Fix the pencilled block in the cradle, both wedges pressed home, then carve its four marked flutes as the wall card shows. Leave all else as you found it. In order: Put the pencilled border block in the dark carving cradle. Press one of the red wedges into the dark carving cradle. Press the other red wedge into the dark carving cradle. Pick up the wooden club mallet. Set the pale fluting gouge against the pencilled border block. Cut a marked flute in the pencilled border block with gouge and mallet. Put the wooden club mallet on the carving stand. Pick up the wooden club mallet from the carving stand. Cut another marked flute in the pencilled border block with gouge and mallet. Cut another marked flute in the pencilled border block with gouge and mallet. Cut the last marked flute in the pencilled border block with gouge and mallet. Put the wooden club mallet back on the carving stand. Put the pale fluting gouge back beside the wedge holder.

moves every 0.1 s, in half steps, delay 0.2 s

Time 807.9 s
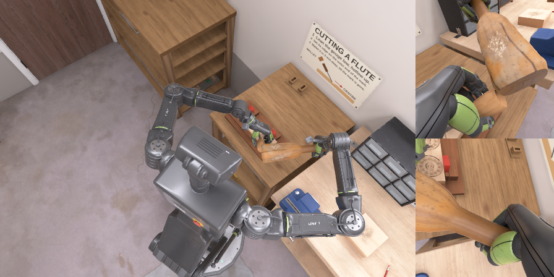C565 R609815373493593464502536593000t514547620i521544623m505543621r487547622l473548609e613771292 L554828392504587451400503498032t510478624i521431625m504431625r488434621l472433609e454786433

R498488492498498508500 Li499520493
Rt510534479
hold
hold
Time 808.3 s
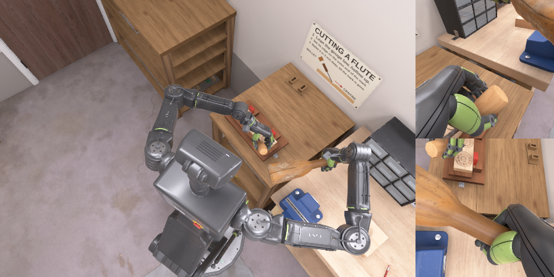C565 R612804356494591459483540590000t514548620i521544623m505543621r487547622l473547608e612767282 L554828389503588452400503499032t515477624i521429625m504431625r488435621l472433609e454786433

hold
hold
L497496495
hold
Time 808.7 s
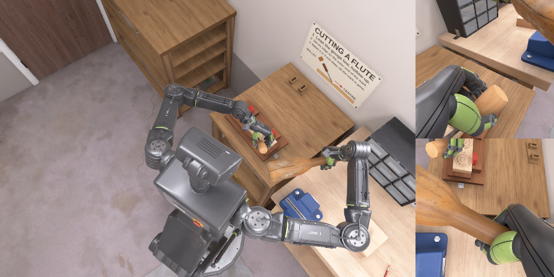C565 R612804357493591458484540590000t514548620i521544623m505543621r487547622l473547608e612767282 L554828390503587452400503499032t515477624i521429625m504431625r488435621l472433609e454786433

R496494502 L496498497
hold
hold
hold
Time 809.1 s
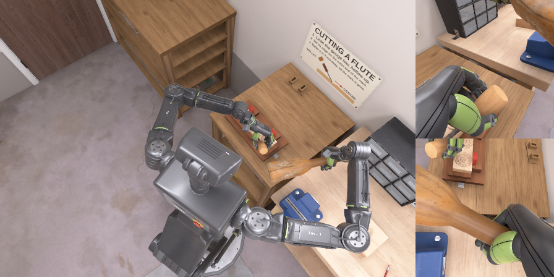C565 R612804357493591458484540590000t514548620i521544623m505543621r487547622l473547608e612767282 L554828390503587452400503499032t515477624i521429625m504431625r488435621l472433609e454786433

R502494508501498502500 L497496499
R509494520503498496500
R518492538506496490500 Lt503464486r500503499
R528492551509494484500
R537494564511494478500
